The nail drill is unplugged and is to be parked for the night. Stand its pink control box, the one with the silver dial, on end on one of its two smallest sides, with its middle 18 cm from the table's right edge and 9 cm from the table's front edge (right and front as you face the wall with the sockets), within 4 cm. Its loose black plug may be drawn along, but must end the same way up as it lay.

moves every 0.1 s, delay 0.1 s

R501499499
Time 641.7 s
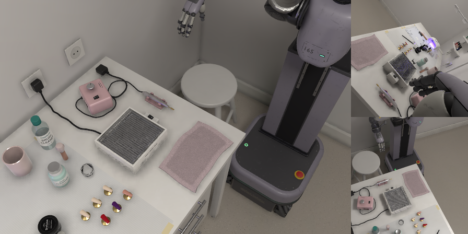C552 R517685487500600500441500419081t513490603i518589604m503590605r489590602e572612457

Rt500499500i500502500
Rt500493497i500508496m500505498r500502499
Rt498486492i500515491m500512493r500508496
Rt499482489i500521486m500514491r500514492
Rt500485489i500516489m500514490r500515490
Rt501491492i500512490m500511491
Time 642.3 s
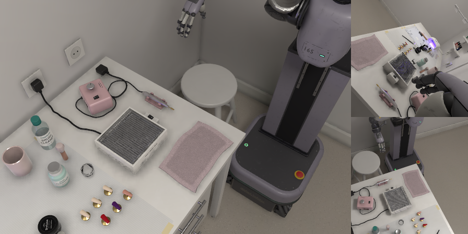C552 R517685487500600500441500419081t511478597i518600599m503599600r489597599e572612457

Rt501496495i500507493r500508493
Ri500505494r500506495
Ri500503496m500502499
R499500499i500503496
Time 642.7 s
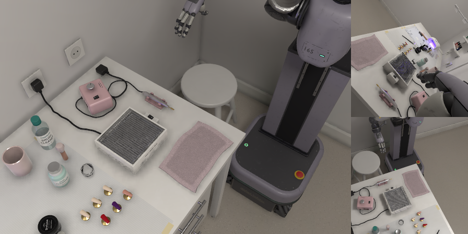C552 R517685487500600500441500419081t513469589i517610592m503610591r489609589e572612457

R490504495502502502500i501502496
R477509489503503503500
R463515482505505504500
R452519477506507506500i500499499
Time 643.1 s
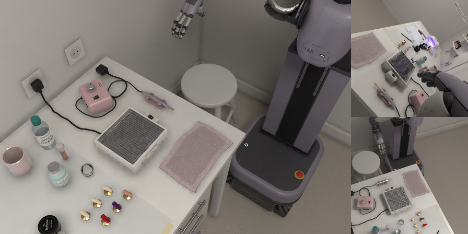C552 R514687486499600502440500420081t513469589i518611590m503611591r489611588e571613456

R446522474507508507500
R444523473507508507500
R443523473507508507500
R443523473507509508500
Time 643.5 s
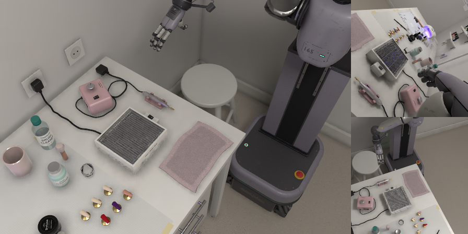C552 R495694478493599510433503425081t513469589i518610589m503611591r489611588e564621450

R443523473507509508500
R443523473507509508500
R443522473507508508500
R442522473507508508500
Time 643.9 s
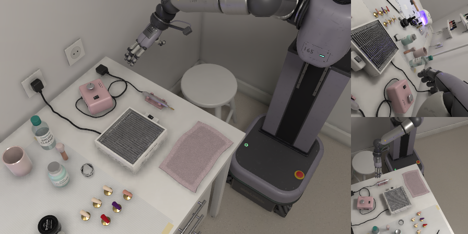C552 R475702469486597520426503433081t513469589i518610589m503611591r489611588e557632445

R442523474507508508500
R443523474507508508500
R445522474507508508500
R447520476507507507500
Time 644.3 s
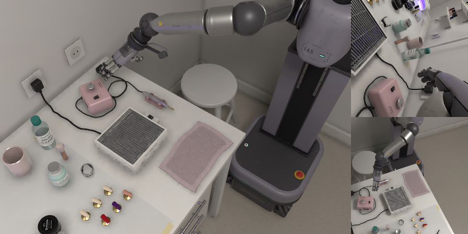C552 R455711460481594530419502441081t513469589i518610589m503611591r489611588e548646443

R456516480506506506500
R467512485504504505500
R482506491
R493501496501501502500
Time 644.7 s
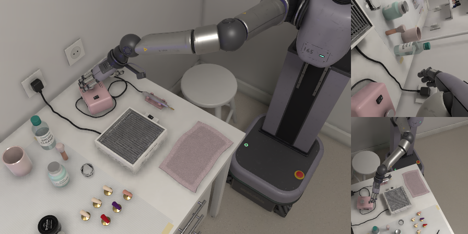C552 R438717453478590538415501448081t513469589i518610589m503611591r489611588e539661446

hold
hold
R501499500
R500501501
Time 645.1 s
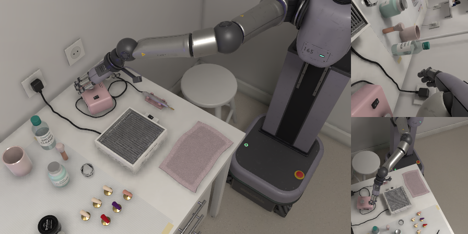C552 R436718452477589539414500448081t513469589i518610589m503611591r489611588e538664447

R497510505
R494522510
R491532514500501500500
R489536517
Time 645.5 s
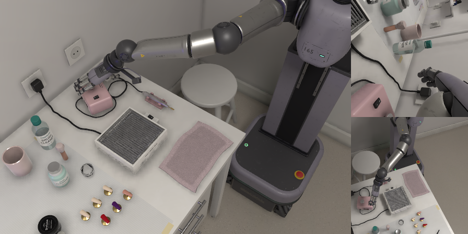C552 R435721453477589539414500448081t513469589i518610589m503611591r489611588e537666449

R489536517
R491534516
R492531514500500501500
R493528513
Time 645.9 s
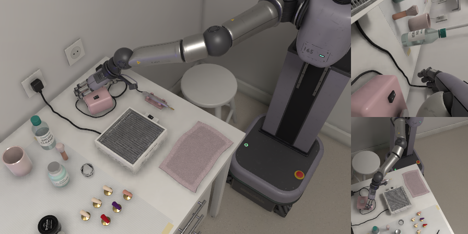C552 R431734459477589539414501449081t513469589i518610589m503611591r489611588e532674456

R494526512
R495522511
R498514507
R499506504
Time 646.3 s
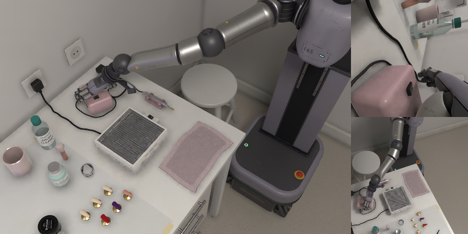C552 R428744463477589539414500449081t513469589i518610589m503611591r489611588e528682463

R501501501
Rt500503503i500496504m500495504r500495504
Rt500505504i500495504m500494504r500494504
Rt500504504i500496504m500494504r500494504
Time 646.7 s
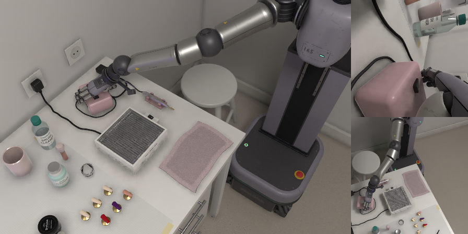C552 R428746464477589539414500449081t513469589i518609590m503610592r489611588e528683464

Rt500503503i500495504m500495504r500495504
Rm500495504r500496503
Rt500502502i500495504m500495504r500496503
Rt500502502i500500499m500495504r500495503
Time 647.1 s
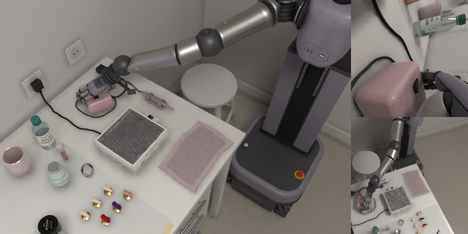C552 R428746464477589539414500449081t513474594i518604595m503603597r489604594e528683464

Rt500503502i500501499m500495503r500496503
Rt500504502m500494503r500496503
Rt500504502m500494503r500496503
Rt500504502m500495503r500495503
